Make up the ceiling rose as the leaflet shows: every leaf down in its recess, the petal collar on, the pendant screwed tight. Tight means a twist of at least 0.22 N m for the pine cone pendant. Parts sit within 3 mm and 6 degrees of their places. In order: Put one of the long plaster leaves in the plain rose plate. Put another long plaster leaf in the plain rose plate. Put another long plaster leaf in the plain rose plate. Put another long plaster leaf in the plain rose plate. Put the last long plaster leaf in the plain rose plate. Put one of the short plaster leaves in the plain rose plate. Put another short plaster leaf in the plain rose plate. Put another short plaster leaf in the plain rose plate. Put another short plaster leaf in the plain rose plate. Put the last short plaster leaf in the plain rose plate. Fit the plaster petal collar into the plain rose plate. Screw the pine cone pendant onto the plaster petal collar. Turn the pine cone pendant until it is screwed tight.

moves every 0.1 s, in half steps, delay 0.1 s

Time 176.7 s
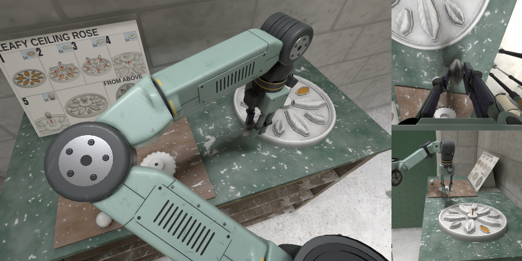C554 R541608335500600499544499410029e468558284

R584502578502496499500e569522598
R584502580502496499500e575518590
R582502579502494499500
R582500579502494499500
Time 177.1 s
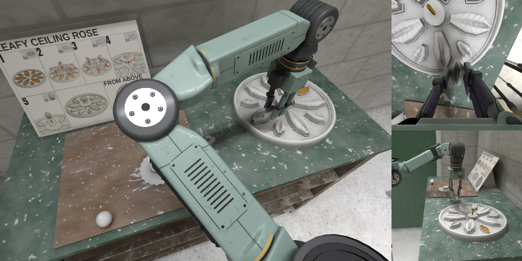C554 R559608351500600499547499412029e483560304

R581502577502494499500
R581502577504494501500
R584502580504494501500
R584502580502494499500
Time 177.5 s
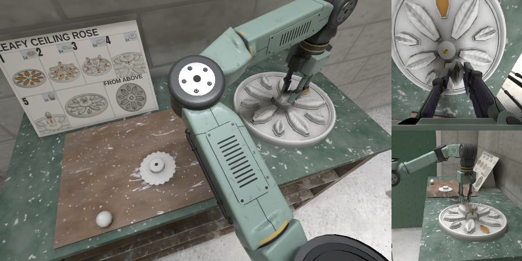C554 R578608369499600499551500414029e508560320

R582506581502494499500
R579512578502494499500
R575526573
R564548562504496501500
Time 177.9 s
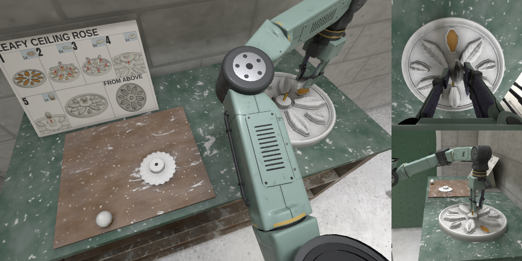C554 R593609384500600499554499416029e526563327

R544558545
R523554526e528524508
R506538511502500499500e503510503
hold
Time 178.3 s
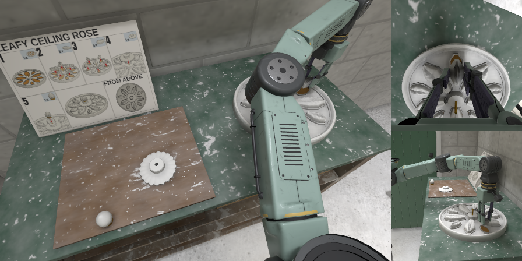C554 R603619393499600500556501417029e540569330

R498506501
hold
hold
R500512500
R500524500
